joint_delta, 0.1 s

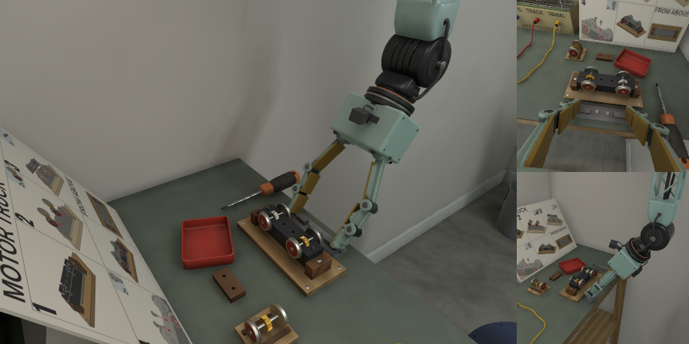R joints 50 49 132 131 35 -1, 582 -431 32, 57 0 -82, -1 -100 0, 111. Torso joints 217. Camera 976 -64 477, -48 -69 -54, -82 57 0

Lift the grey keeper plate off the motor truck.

R500500500500500500514
